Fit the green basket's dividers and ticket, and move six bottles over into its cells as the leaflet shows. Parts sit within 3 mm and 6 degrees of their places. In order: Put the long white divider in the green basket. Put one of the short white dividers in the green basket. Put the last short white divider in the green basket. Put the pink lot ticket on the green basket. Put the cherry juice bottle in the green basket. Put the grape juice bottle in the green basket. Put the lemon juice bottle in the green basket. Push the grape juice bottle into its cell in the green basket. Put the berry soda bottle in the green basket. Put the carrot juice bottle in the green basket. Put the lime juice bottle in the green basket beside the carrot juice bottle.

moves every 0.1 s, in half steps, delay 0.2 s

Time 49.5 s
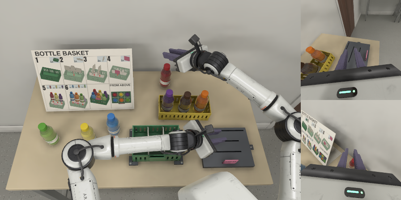C559 R526684418449555566579500561022e614658322 L581717337575560530537500407026e457670303

L541556451500534500500e528538511
L536558468499530498500e529550508
L527548482500522497500
L517534492502514499500
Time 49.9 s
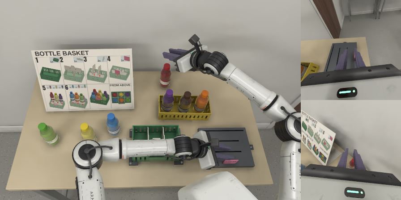C559 R526684418449555566579500561022e614658322 L590728324580559509512500401026e461678305

L506516498500508500500
L502504499
hold
hold
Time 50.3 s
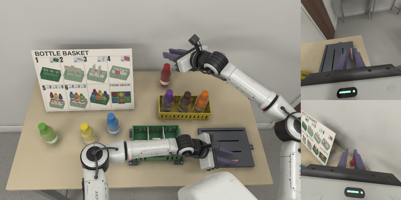C559 R526684418449555566579500561022e614658322 L593734322581558501502499400026e465686306

L504510499
L512522499501500502500
L516530498
L516534498
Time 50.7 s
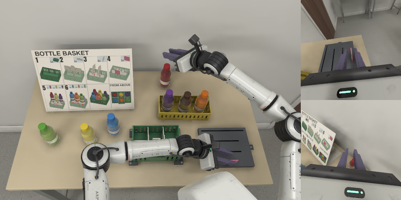C559 R526684418449555566579500561022e614658322 L594736322581559501502500400026e466687306

L513530500
L510520500501500502500
L506510501
L502504499
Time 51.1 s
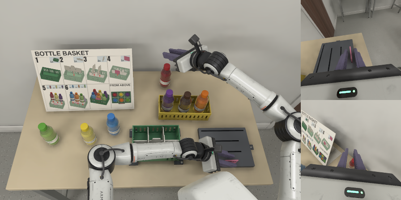C559 R526684418449555566579500561022e614658322 L597742322581559501502500400026e470690306

hold
L500500500500500500474
hold
hold
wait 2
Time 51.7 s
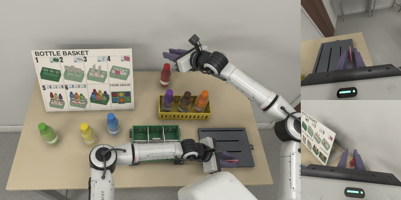C559 R526684418449555566579500561022e614658322 L598743322580560502502500400026e471690306

hold
L500498500
L500488500
L500474500
